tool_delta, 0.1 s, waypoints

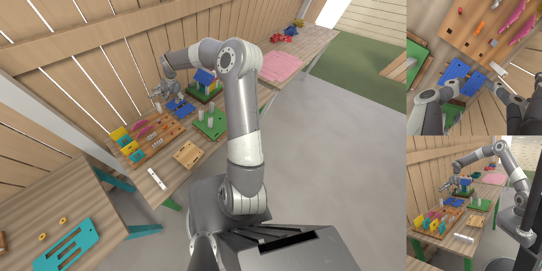R -209 622 672, -19 97 15, -96 -21 16, 41, tips 0 -33 176, 30 125 157, 0 31 178, -30 125 157. Base. Camera 813, 0 84 54, 100 0 0

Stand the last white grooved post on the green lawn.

R492550515494496452501t500500500i500500500m500500500r500500500 B500500500
